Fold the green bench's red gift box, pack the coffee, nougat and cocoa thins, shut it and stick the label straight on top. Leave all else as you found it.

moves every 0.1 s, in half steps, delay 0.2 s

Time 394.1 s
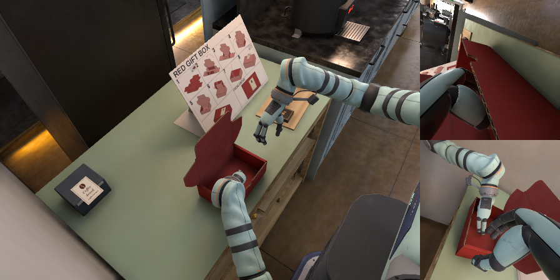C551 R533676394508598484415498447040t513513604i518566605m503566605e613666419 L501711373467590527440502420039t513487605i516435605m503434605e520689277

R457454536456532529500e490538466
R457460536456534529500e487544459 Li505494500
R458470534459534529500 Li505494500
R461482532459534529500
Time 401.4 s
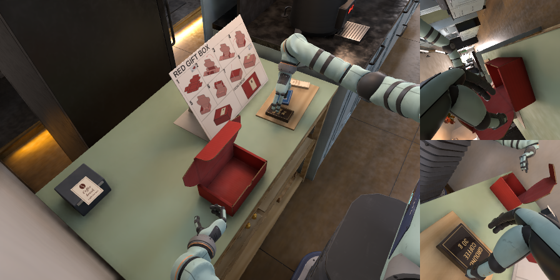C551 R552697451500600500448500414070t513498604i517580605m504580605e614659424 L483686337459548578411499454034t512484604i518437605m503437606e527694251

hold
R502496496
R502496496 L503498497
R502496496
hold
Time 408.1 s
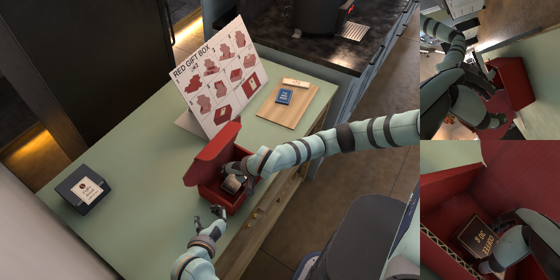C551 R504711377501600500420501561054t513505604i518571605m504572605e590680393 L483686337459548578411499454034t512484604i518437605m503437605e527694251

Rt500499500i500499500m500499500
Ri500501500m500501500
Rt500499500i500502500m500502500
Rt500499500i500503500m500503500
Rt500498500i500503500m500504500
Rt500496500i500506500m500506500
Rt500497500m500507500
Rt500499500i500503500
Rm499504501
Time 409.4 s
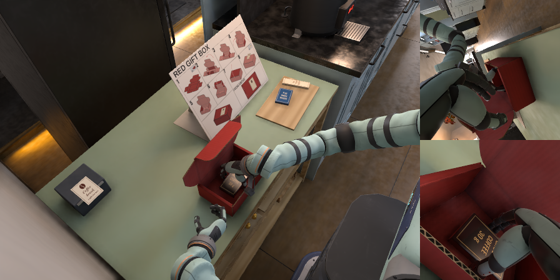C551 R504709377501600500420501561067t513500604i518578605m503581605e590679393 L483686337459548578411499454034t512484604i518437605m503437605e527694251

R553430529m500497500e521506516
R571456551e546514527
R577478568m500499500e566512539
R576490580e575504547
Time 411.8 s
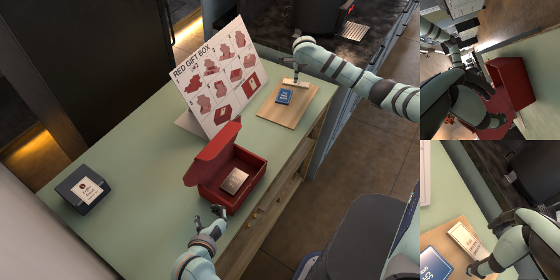C551 R574697492500600498534502594065t513500604i518578605m503578605e624664422 L483686338459548577411499454034t512484604i518437605m503437605e528694251

hold
hold
hold
hold
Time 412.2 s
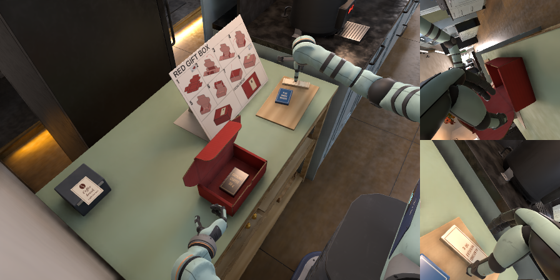C551 R575697493501600500536500593065t513500604i518578605m503578605e623664422 L483686338459548578411499454034t512484604i518437605m503437606e528694251

R500496497
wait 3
R502518496500502503500t500505500i500494500m500495500
R501536494500504503500
R502532496t500505500m500495500
R502522496t500505500i500495500m500495500
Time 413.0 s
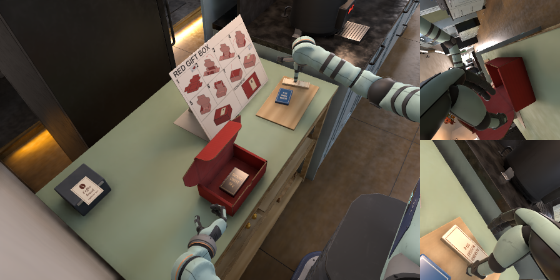C551 R575699493500600500537500593064t513501604i518577605m503577605e623665422 L483686338459548578411499454034t512484604i518437605m503437606e528694251

R500516497t500503500i500498500m500499500
R500516497t500507500i500495500m500498499
R500516497t500501500i500499500m500499500
R502516499t500505500i500496500m500497500
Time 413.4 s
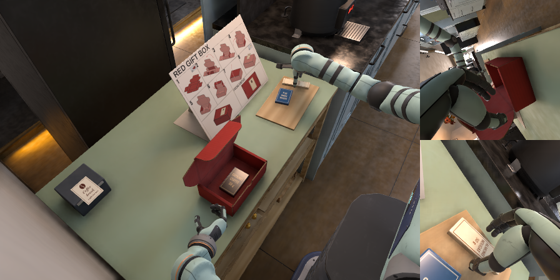C551 R575706492500600500538501593051t513507604i518571605m503571606e623666421 L483686338459548578411499454034t512484604i518437605m503437606e528694251

R502508499t500499500i500501500m500499500
hold
hold
hold
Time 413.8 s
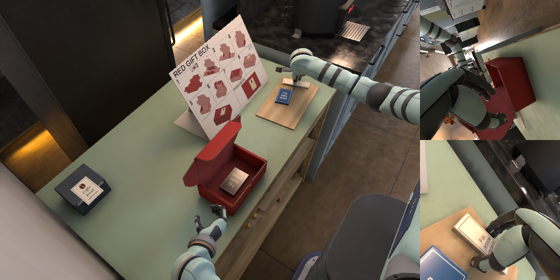C551 R575709492500600500538501593045t513511604i518568605m503569605e623667420 L483686338459548578411499454034t512484604i518437605m503437606e528694251

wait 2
Rt500505500i500495500m500495500
hold
Rt500505500i500495500m500495500
Rt500504500i500495500m500495500
Rt500504500i500495500m500495500
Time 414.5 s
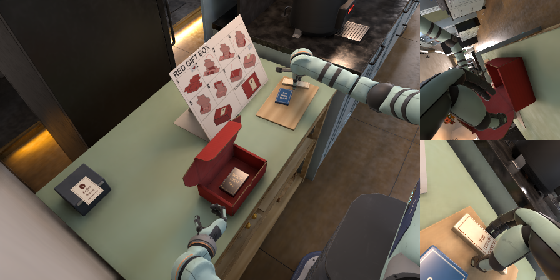C551 R575709492500600500538501593042t513512605i518566605m503566605e623667420 L483686338459548578411499454034t512484604i518437605m503437606e528694251

Rt500504500i500495500m500495500
Rt500504500i500495500m500495500
Rt500502500i500499500m500499500
Rt500508498i500496499m500499499
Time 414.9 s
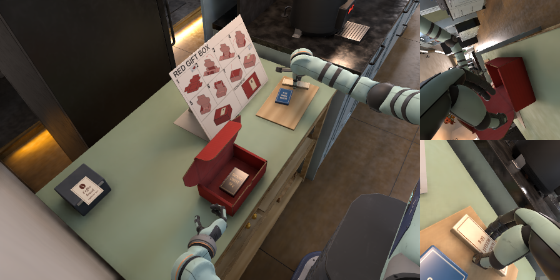C551 R575709492500600500538501593033t513516605i518561605m503561605e623667420 L483686338459548578411499454034t512484604i518437605m503437606e528694251

Rt501513497i500493498m500497498
R500484497t501514497i500492498
R499458493t501514497i499491498m500494499
R491438474500494500500
R478432445500484500500e515510496
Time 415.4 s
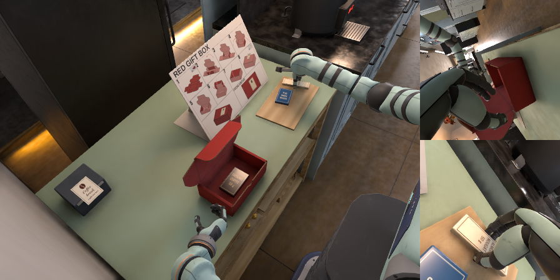C551 R575708492500600500538501593031t513517604i518560605m503561605e623667421 L483686338459548577411499454034t512484604i518437605m503437606e528694251

R468440420502472499500i500491498e519520489
R459456404500460500500e519526482
R456470396500456500500e512526480
R455478395499456498500e503524479
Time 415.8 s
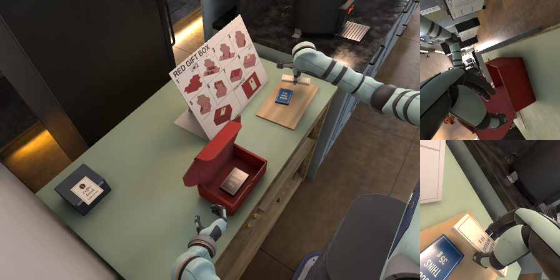C551 R571697484499600500530500596030t513517604i517560605m503560605e626669419 L483686338459548578411499454034t512484604i518437605m503437606e527694251

R453484393497458500500e493524479
R452486395497462500500e488522479
R452490395497464500500e481522480
R452490395497464500500e476520481
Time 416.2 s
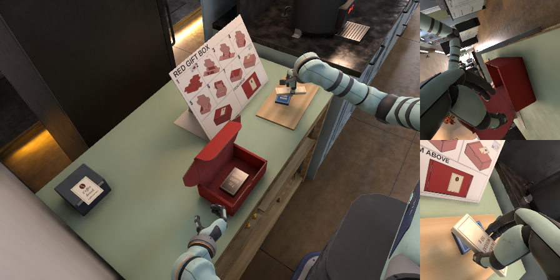C551 R560691459499600501494499600030t513517604i518560605m503560605e628675415 L483686338459548578411499454034t512484604i518437605m503437606e528694251

R452492395500462500500
R450494396500462500500
R450496396497462500500
R449498394497462500500
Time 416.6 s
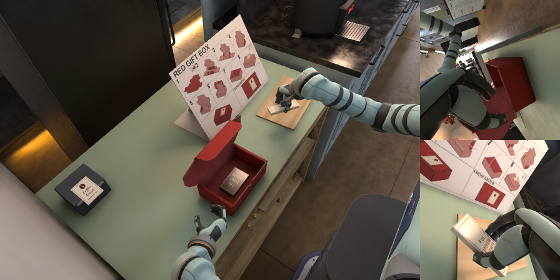C551 R550689436500600501466499594030t513517604i518560605m503560605e624680410 L483686338459548578411499454034t512484604i518437605m503437606e527694251

R447498396498458501500e463502487
R444498398498454501500e464494494
R444500401500456500500e454494491
R439498405500462500500
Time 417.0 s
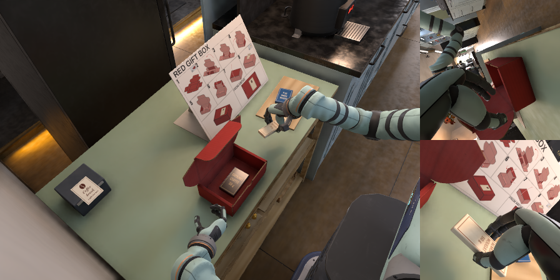C551 R538689414500600501440499580030t513517604i518560605m503560605e616682406 L483686338459548578411499454034t512484604i518437605m503437605e527694251

R436498407498474501500
R436496410
R435500419
R434510430498498501500
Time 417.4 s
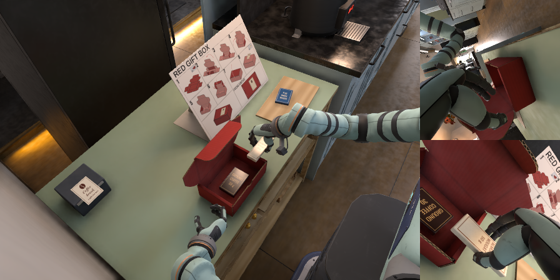C551 R524690393500600501421499561030t513517604i518560605m503560605e604682402 L483686338459548577411499454034t512484604i518437605m503437605e527694251

R438522447e448480478
R446536467e464480491
R462544485e482488497
R480548501e498496504
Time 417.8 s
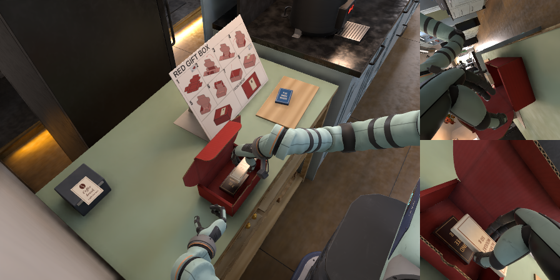C551 R510693378500600500420500560030t513517604i518560605m503560605e590680393 L483686337459548578411499454034t512484604i518437605m503437605e527694251

R494544505t500513497e506500508
R500534503
R501520502
hold
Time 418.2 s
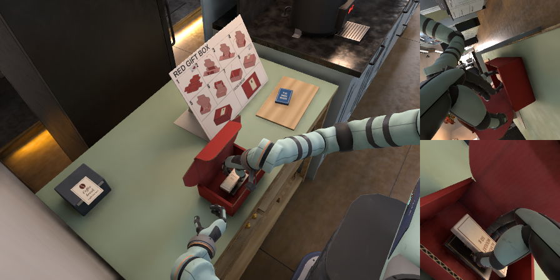C551 R504702376500600500420500560030t513517604i518560605m503560605e589678393 L483686337459548578411499454034t512484604i518437605m503437606e528694251

R503498500
hold
hold
hold
hold
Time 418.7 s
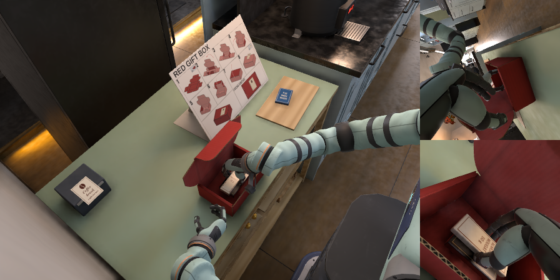C551 R504706377499600500420499560030t513517604i518560605m503560605e589679393 L483686337459548578411499454034t512484604i518437605m503437606e528694251

R504496502
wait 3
Rt500507499i500496499m500497499
Rt500501500i500499500m500499500
Rt500499500i500501500m500501500
Rt500499500i500502500m500502500
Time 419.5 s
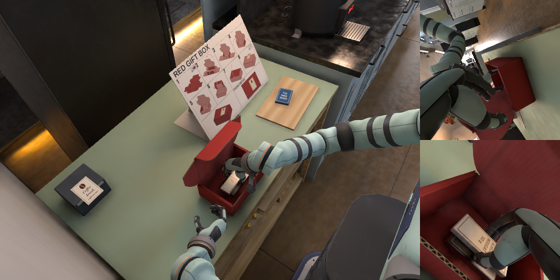C551 R504706377499600500420499560030t513517604i518560605m503560605e590679393 L483686337459548578411499454034t512484604i518437605m503437606e528694251

Rt500498500i500503500m500503500
Rt500498500i500503500m500503500
Rt500492500i500508500m500509500
Rt500487500i500513500m500513500
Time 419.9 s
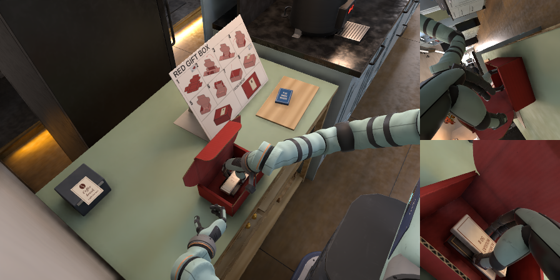C551 R504706377499600500420499560035t513515604i518562605m503563605e590679393 L483686337459548578411499454034t512484604i518437605m503437606e528694251

Rt500487500i500514500m500514500
hold
hold
hold
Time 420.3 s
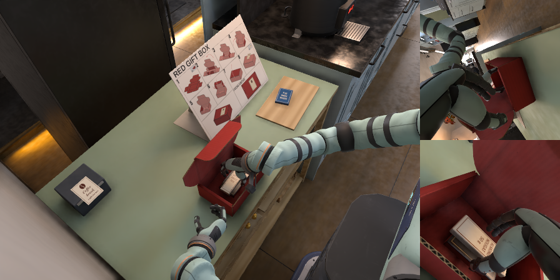C551 R504706377499600500420499560058t513504605i518574605m503575606e590679393 L483686337459548578411499454034t512484604i518437605m503437606e528694251

R504478499
R510442500
R528424508
R555430522e521506513
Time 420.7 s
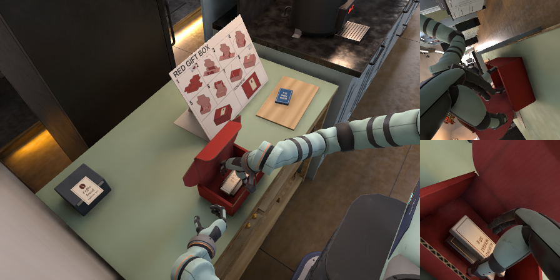C551 R504704377499600500420500560067t513500604i518579605m503579606e589679393 L483686337459548578411499454034t512484604i518437605m503437605e528694251

R573450544e543512527
R576474564e560512538
R575492578e572506547
R573498585e579498549
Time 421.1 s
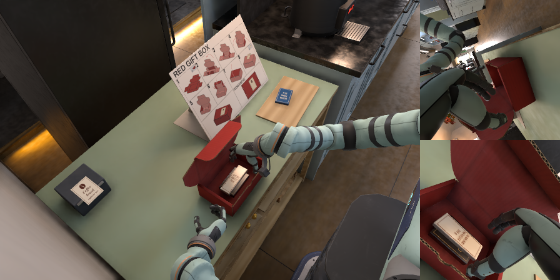C551 R514690382499600500420499560067t513500604i518579605m503579606e594680396 L483686337459548578411499454034t512484604i518437605m503437606e528694251

R570498590500498497500e585488552
R566498599500492497500e590478555
R561498608502488499500e590472550
R555498613500488500500e583470540
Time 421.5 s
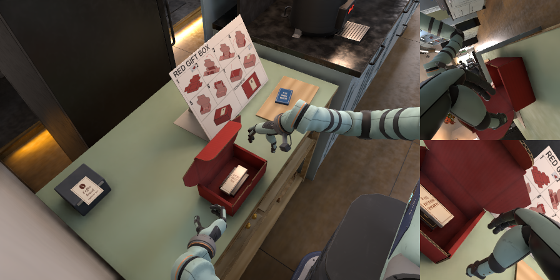C551 R528690398499600500420499560067t513500604i518579605m503579606e612680407 L483686338459548578411499454034t512484604i518437605m503437606e528694251

R550498614500488500500e572470531
R548498614500490500500e560472523
R546500612500490500500e548474517
R545502614503490500500
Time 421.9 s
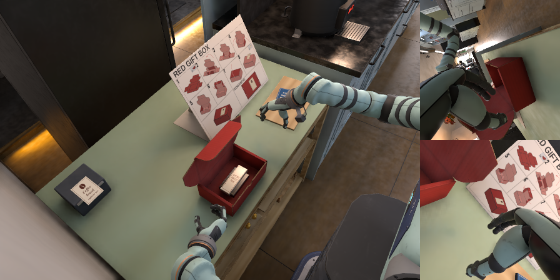C551 R542690425500600499414500551067t513500604i518579605m503579606e631674416 L483686338459548578411499454034t512484604i518437605m503437606e527694251

R543504615503490500500
R543506615503490500500
R541514612503488500500e496486511
R538528606502486499500e481492508
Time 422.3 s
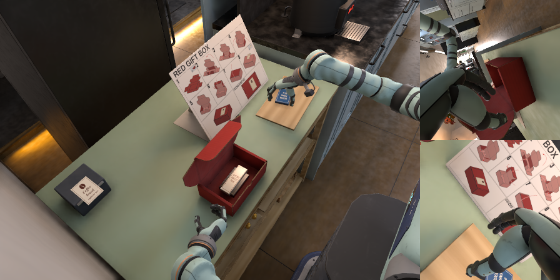C551 R551691451500600499410500544067t513500604i518579605m503579606e640668420 L483686338459548578411499454034t512484604i518437605m503437605e527694251

R528528578502490499500
R512512534
hold
hold
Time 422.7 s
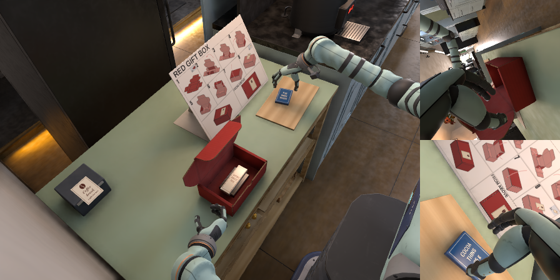C551 R559696472500600499407500537067t513500604i518579605m503579606e638665422 L483686338459548577411499454034t512484604i518437605m503437605e527694251

hold
R500496497500500500500
R500508500t500499500i500501500
R500530500
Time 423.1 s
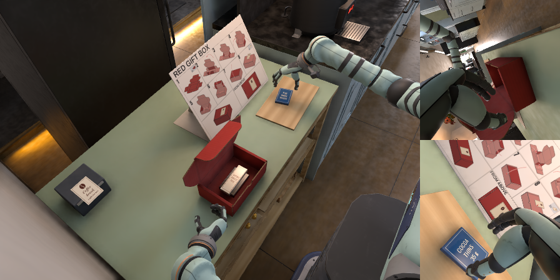C551 R560697474500600500407500536067t513500604i518579605m503579606e638665422 L483686338459548578411499454034t512484604i518437605m503437606e527694251

R502538499
R502528499
R500520497
R500516497
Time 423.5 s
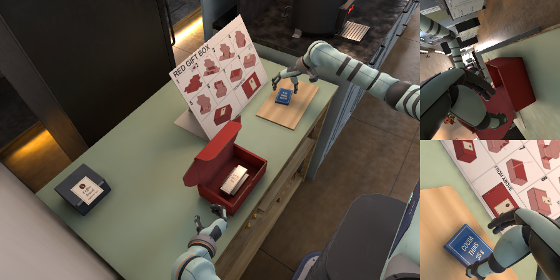C551 R560702474500600500407500536068t513499604i518580605m503579606e637667421 L483686338459548577411499454034t512484604i518437605m503437606e527694251

R502516499
R502518499
R500512497
hold
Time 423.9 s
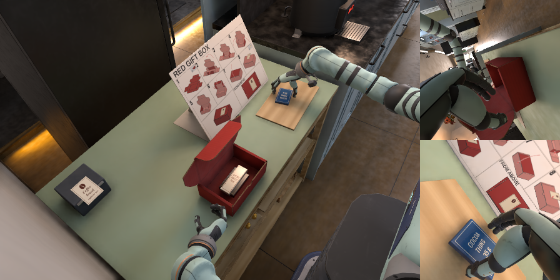C551 R560707475500600500407500536068t513499604i518580605m503579606e636669419 L483686338459548578411499454034t512484604i518437605m503437605e527694251

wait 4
R500496497
hold
hold
R500496497t500503500i500497500m501498500
Rt500506500i500495500m501496500
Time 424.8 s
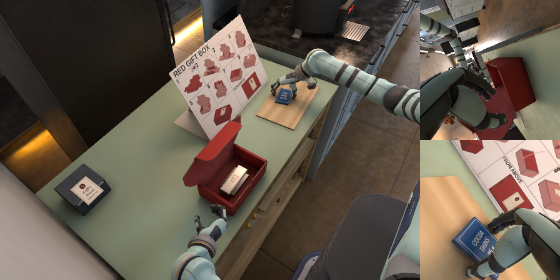C551 R560709474500600500407500536068t513499604i518580605m503579606e636670419 L483686338459548578411499454034t512484604i518437605m503437606e527694251

Ri500495500m500495500
Rt500505500i500495500m500495500
Rt500505500i500495500m500495500
Rt500505500i500495500m500495500
Rt500505500i500495500m500495500
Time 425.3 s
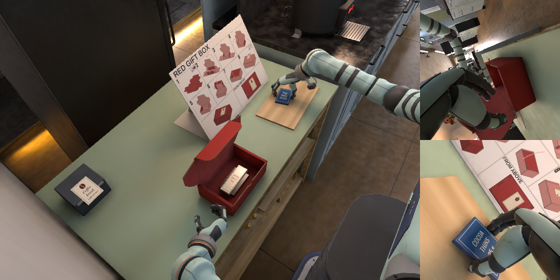C551 R559709474500600500407500536056t513505604i518573605m503574606e636670419 L483686338459548578411499454034t512484604i518437605m503437606e527694251

Rt500499500i500500501m500498500
Rt500505500i500497500m500499499
Rt500511500i500494500m500497499
R500492497t501516499i500491499m500496499
R501470494
R498446488i500491499m500495499
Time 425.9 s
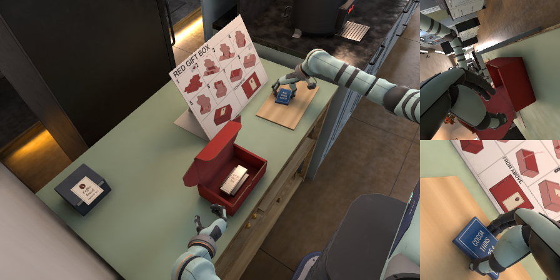C551 R559709474500600500407500536052t513507604i518571606m503571605e636670419 L483686338459548578411499454034t512484604i518437605m503437606e527694251

R491432464500502500500
R481430433500506500500
R473444411500510500500e510502497
R468462399499512498500e499510493
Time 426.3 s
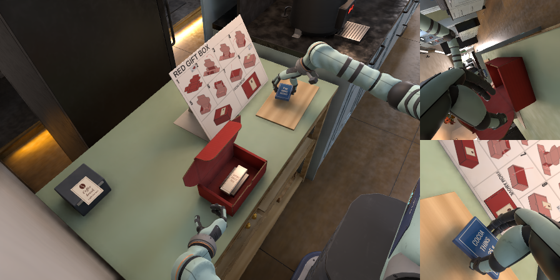C551 R558698469500600500407500537050t513508605i518570605m503571605e639667420 L483686338459548578411499454034t512484604i518437605m503437606e527694251

R464474394497512500500e491514492
R463482393498510501500e481516493
R462486391500510500500e471518490
R462490391500510500500e460520489
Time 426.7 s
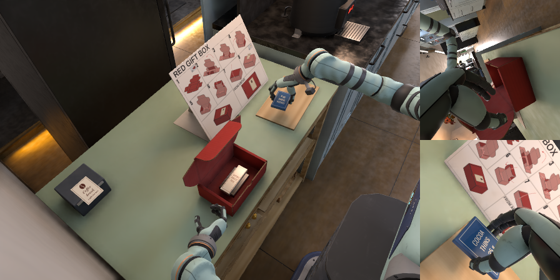C551 R550691447500600500411500545050t513508605i518570605m503571605e640668419 L483686338459548578411499454034t512484604i518437605m503437606e528694251

R460492393497508500500e450522487
R458494392497508500500
R455498395500510500500
R451498397500510500500
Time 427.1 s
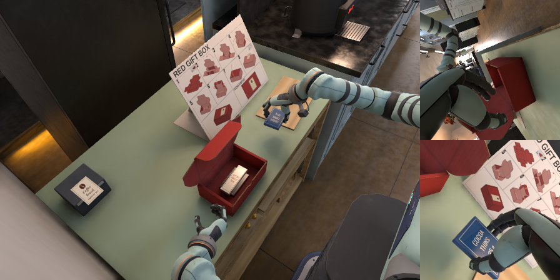C551 R543689426500600500414500551050t513508605i518570605m503571605e632673417 L483686338459548577411499454034t512484604i518437605m503437606e527694251

R448498400497510500500
R444498404498510501500
R440498409500506500500
R437498415
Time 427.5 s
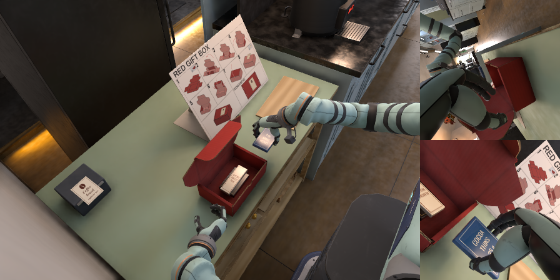C551 R532690404500600500418500558050t513508605i518570605m503571605e615678410 L483686338459548577411499454034t512484604i518437605m503437606e527694251

R436500420
R438504425
R436516441
R438530463
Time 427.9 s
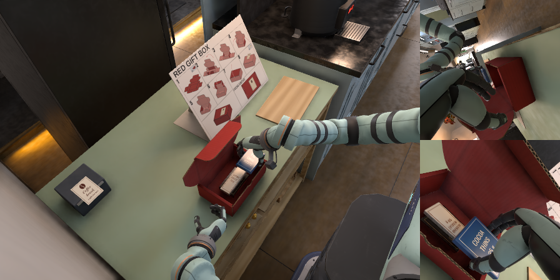C551 R515690383501600500420500560050t513508605i518570605m503571605e596679399 L483686337459548577411499454034t512484604i518437605m503437606e527694251

R459542488
R481546505
R495536509
R502526506
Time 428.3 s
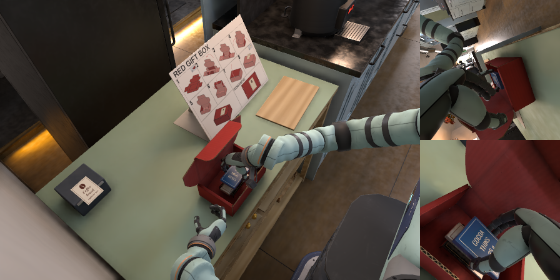C551 R504697376501600500420501560050t513508605i518570605m503571605e587677393 L483686337459548578411499454034t512484604i518437605m503437606e527694251

R504512502
hold
hold
hold
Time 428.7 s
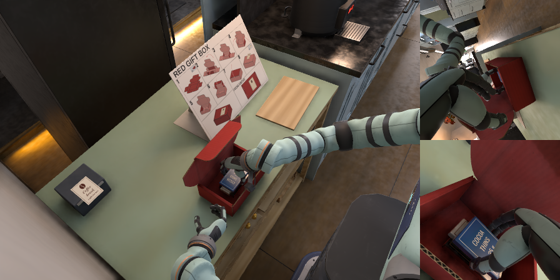C551 R503703377500600500420500560050t513508605i518570605m503571605e588678393 L483686337459548578411499454034t512484604i518437605m503437606e528694251

hold
R504498502
hold
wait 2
Rt500507500i499495500m500498500
